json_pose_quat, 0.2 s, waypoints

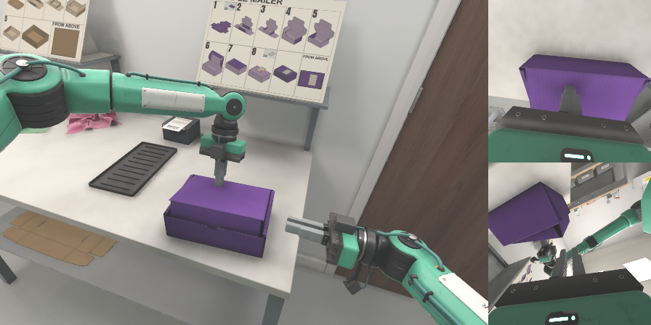R 548 -202 138, -1 100 0, -98 -1 22, 11. L 665 11 101, -24 -1 -97, 1 -100 1, 0. Base. Camera 172 -194 521, 80 23 -55, 31 -95 7
{"right": {"position": [0.548, -0.202, 0.138], "rotation": [0.440, -0.444, 0.550, 0.554], "gripper": 0.011}, "left": {"position": [0.665, 0.011, 0.101], "rotation": [0.004, 0.993, 0.005, -0.121], "gripper": 0.000}, "base": [0.000, 0.000, 0.000]}

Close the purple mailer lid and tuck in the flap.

{"right": {"position": [0.549, -0.202, 0.138], "rotation": [0.440, -0.444, 0.549, 0.555]}, "left": {"position": [0.664, 0.011, 0.091], "rotation": [0.003, 0.993, 0.005, -0.122]}}
